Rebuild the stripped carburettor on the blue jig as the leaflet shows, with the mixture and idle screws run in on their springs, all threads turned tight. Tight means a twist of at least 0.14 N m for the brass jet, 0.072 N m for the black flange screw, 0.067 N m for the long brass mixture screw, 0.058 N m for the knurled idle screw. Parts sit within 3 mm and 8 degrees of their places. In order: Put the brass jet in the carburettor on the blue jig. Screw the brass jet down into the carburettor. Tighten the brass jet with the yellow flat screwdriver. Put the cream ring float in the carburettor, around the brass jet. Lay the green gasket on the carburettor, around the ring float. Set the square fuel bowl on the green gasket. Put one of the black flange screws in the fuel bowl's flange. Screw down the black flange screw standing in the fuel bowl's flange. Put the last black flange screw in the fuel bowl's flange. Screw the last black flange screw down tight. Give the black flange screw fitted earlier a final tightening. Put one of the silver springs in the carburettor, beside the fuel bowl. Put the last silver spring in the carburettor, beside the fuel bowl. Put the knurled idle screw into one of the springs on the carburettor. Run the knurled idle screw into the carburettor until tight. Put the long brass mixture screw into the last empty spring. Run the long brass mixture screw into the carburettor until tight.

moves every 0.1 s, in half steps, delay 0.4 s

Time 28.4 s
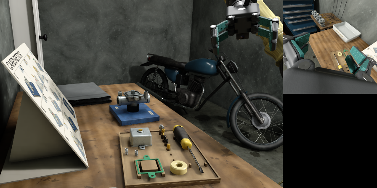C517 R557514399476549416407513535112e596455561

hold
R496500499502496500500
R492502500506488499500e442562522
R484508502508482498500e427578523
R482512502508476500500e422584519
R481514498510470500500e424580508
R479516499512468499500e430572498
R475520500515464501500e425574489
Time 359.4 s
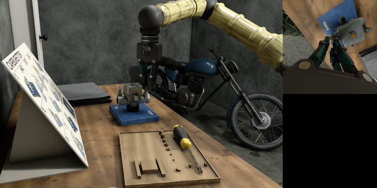C517 R506558476500600500411500546013e577485573

R504498481498600499500
R499498480498602500500e501464471
R497498480498604500510
R498498492498542500505
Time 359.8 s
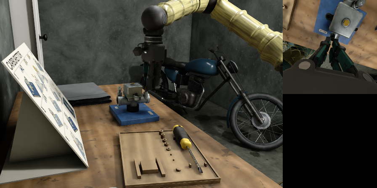C517 R509558473500600501466499594008e579478570

R502500508500456500500
R503502520500408500500
R501500520500396500500
R496498517500394500500
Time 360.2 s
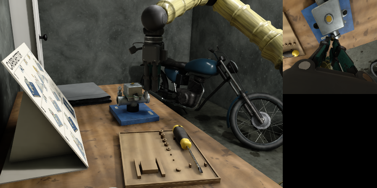C517 R509557469500600500536500593017e579469563

R492500516500396502500
R489500515500398502500
R487500513502400500500
R489500507502432500487e490526509
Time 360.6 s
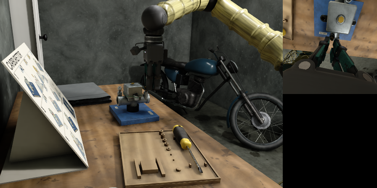C517 R509557473500600500481500598013e579475568

R501500496500508500500
R512500491500572500500
R515498486500598500500
R512498483500604500500
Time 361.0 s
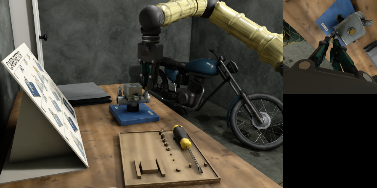C517 R506557476500600500414500552013e578483572

R510498481500606498500
R506498480498606499500
R501498479498608500500e503460470
R497498480498598500510
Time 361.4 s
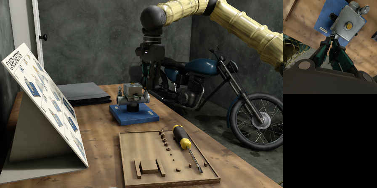C517 R508558475500600500441500581008e578480571

R501498494498528500505
R504500509500446500500
R503502520500406500500
R499500521500398500500
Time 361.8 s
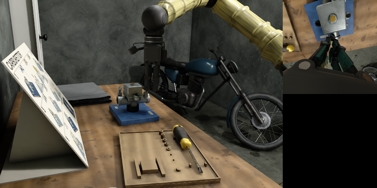C517 R509558471500600501517499599008e579471564

R496498517500396500500
R492498516502398500500
R487502515502398500500
R486500511500400502487
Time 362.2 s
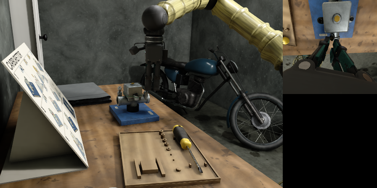C517 R509558472500600500498500600013e579474566

R490500509500424502500e493530514
R497498503500466500500
hold
hold
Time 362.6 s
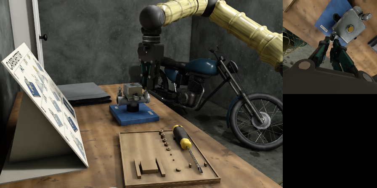C517 R507558476500600500423500563013e578482572

R505498497500526500500
R510500491500566500500
R513500487500592500500
R513498485500598498500
